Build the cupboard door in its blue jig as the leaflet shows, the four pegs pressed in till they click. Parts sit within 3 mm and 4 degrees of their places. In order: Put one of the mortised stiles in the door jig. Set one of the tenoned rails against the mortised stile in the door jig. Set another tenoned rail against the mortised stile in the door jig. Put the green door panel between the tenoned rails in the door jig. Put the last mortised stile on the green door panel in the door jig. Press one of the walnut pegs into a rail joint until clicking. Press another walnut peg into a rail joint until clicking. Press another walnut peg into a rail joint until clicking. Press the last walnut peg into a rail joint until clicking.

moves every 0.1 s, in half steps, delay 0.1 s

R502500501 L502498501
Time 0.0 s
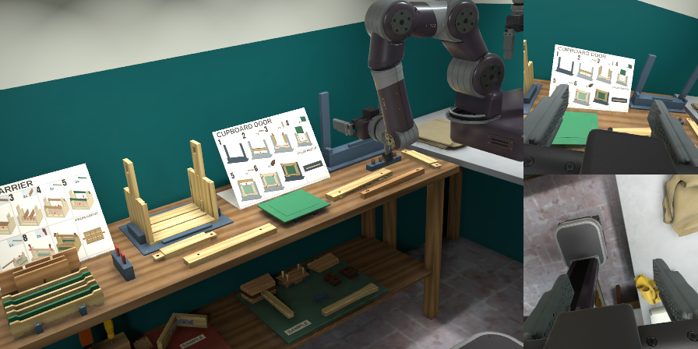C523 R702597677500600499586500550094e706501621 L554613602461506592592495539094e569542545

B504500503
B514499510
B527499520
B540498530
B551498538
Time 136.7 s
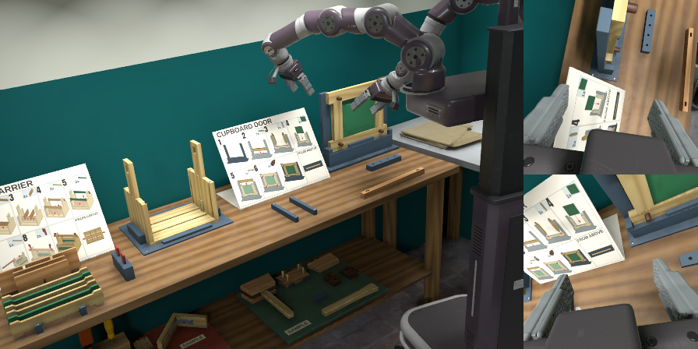C523 R580641712441567546579534551094e655547676 L531625737547584529553500415094e555556679

done
